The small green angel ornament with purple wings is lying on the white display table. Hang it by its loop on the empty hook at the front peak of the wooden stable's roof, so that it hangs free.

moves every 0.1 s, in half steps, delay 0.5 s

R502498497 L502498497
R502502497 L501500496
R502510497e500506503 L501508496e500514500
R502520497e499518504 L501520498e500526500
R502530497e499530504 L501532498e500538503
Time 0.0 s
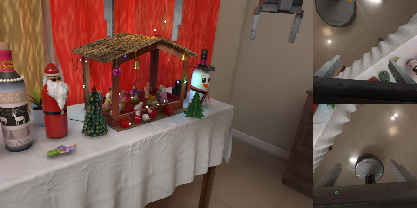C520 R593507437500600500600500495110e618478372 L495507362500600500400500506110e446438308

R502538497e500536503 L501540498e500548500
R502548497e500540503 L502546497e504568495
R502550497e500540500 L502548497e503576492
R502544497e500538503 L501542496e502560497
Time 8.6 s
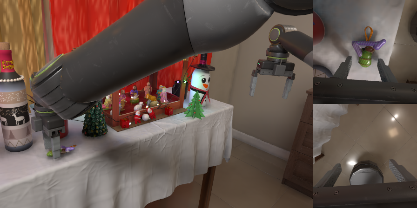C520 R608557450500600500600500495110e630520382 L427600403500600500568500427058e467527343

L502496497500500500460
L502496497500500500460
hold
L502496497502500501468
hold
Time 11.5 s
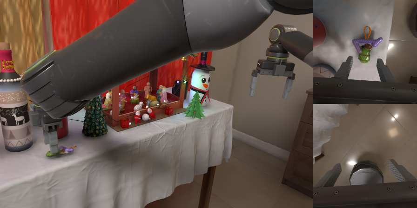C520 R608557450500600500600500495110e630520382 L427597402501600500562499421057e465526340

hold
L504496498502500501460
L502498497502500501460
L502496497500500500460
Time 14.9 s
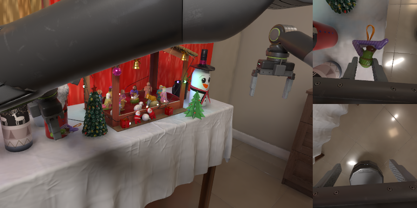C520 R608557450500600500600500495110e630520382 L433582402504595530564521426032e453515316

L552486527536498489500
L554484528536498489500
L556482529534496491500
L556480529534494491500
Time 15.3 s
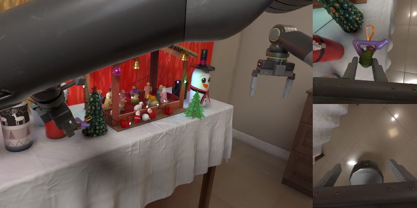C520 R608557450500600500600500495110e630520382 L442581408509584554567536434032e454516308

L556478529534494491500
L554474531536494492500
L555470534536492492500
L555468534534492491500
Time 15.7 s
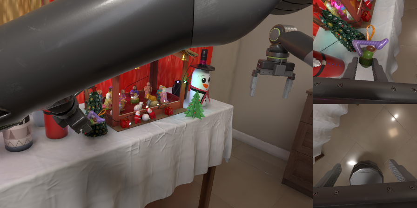C520 R608557450500600500600500495110e630520382 L453579415513565575571546447032e457522303

L556466535534490491500
L555462536535488494500
L554460538535488494500
L553454540533486492500
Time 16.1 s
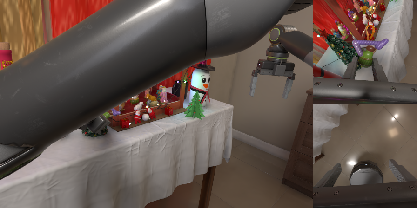C520 R608557450500600500600500495110e630520382 L464574422513542590577553464032e463533302

L552452541530484493500
L552450541529482492500
L549448542529478492500
L545446544526476492500
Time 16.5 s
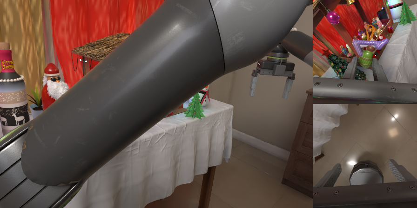C520 R608557450500600500600500495110e630520382 L476567431507517598582555485032e475545305

L544444545524476491500
L540444547523474490500
L537444548521472488500
L534446551518472489500
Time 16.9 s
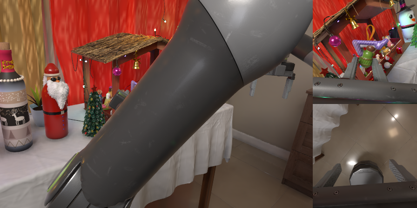C520 R608557450500600500600500495110e630520382 L486557440494494600586551508032e490557313

L530450553515470486500
L528454556509468484500
L530460557506470485500
L525468554504474485500
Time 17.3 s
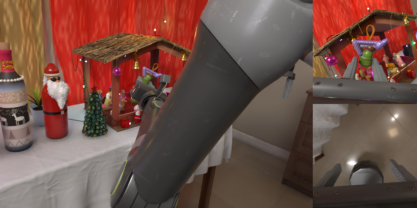C520 R608557450500600500600500495110e630520382 L495546451474477594585541534032e507562328

L518478546501476486500
L512488534498482489500
L510492523498488493500
L506494509
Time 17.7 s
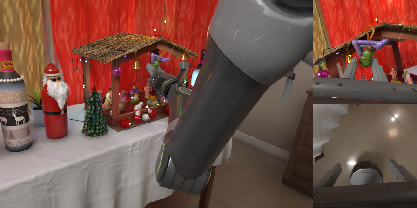C520 R608557450500600500600500495110e630520382 L501535464450472582578528556032e523559348

L502496501
hold
hold
L509498504497500498500
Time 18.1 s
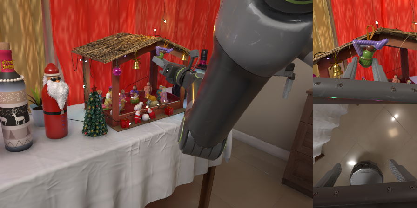C520 R608557450500600500600500495110e630520382 L505532473436477573570521568032e531553361

L516500515495500494500
L520500520492500491500
L519500522488500489500
L516498519488500489500
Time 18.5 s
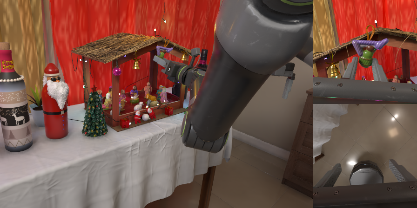C520 R608557450500600500600500495110e630520382 L505532474434478572569521569032e531552362

L510498517488500489500
L502496514492500491500
L493496512494500495500
L488496513
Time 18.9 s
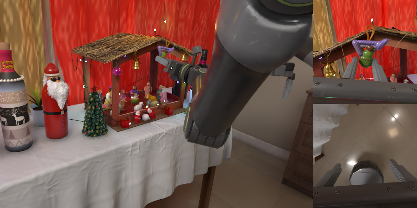C520 R608557450500600500600500495110e630520382 L508532478433485573570520568032e533549366

L488498513
L489498512
L490498510
L491500508
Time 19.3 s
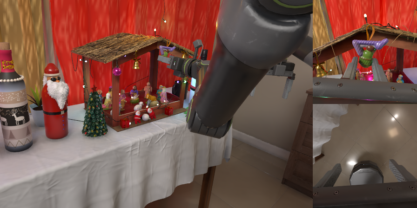C520 R608557450500600500600500495110e630520382 L509532483433495574572520567032e534546370

L492500507
hold
hold
hold
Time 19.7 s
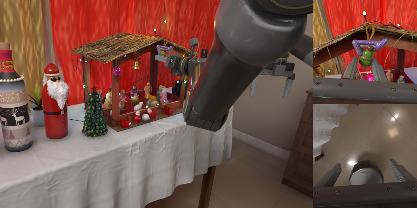C520 R608557450500600500600500495110e630520382 L506533486433496574572521567032e532543373

L501500496
L501504496
L501506496
L501504496500500500514
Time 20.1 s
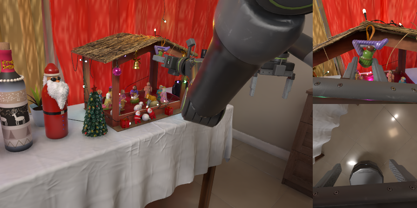C520 R608557450500600500600500495110e630520382 L504533488433496574572521567032e531542374

hold
L502500497
hold
hold
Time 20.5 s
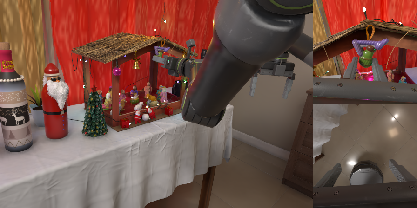C520 R608557450500600500600500495110e630520382 L504534488433496574572521567032e531542374

hold
hold
L508496489
L514496481
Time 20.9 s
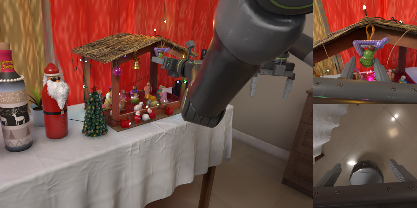C520 R608557450500600500600500495110e630520382 L504535488433496574572521567046e531542374

L524496471
L534496461
L546496449
L552496441
L550494443
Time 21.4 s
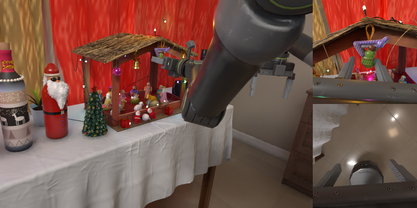C520 R608557450500600500600500495110e630520382 L505535486433496574572521566046e532544372

L547494448
L534494461
L522494474
L511496486
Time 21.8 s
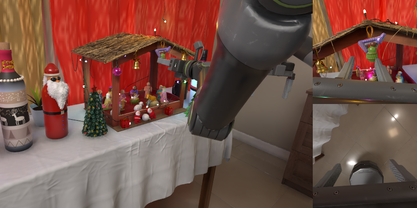C520 R608557450500600500600500495110e630520382 L513535478433497574572521566046e538551364

hold
L500498497
hold
hold
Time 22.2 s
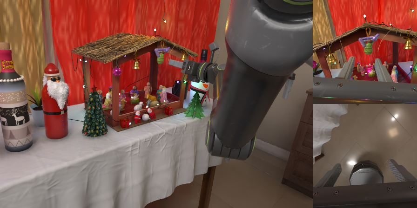C520 R608557450500600500600500495110e630520382 L522534468433497574572521566046e545555357

hold
hold
hold
hold
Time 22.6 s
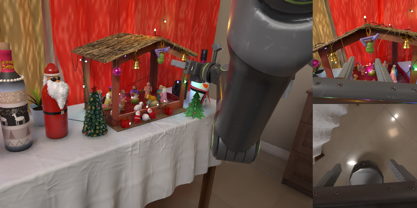C520 R608557450500600500600500495110e630520382 L522534467433496574572521567046e546555356

hold
hold
hold
hold
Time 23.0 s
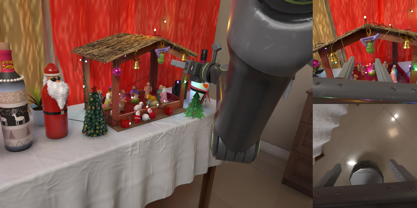C520 R608557450500600500600500495110e630520382 L522534467433496574572521567046e546555356

hold
hold
hold
hold
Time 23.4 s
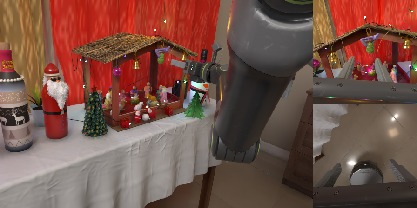C520 R608557450500600500600500495110e630520382 L522534467433496574572521567046e546555356

hold
hold
hold
hold
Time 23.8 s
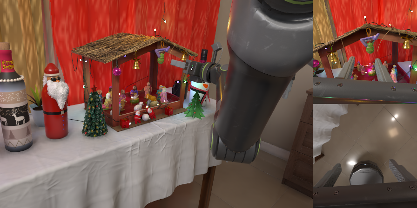C520 R608557450500600500600500495110e630520382 L522534467433496574572521567046e546555356

done
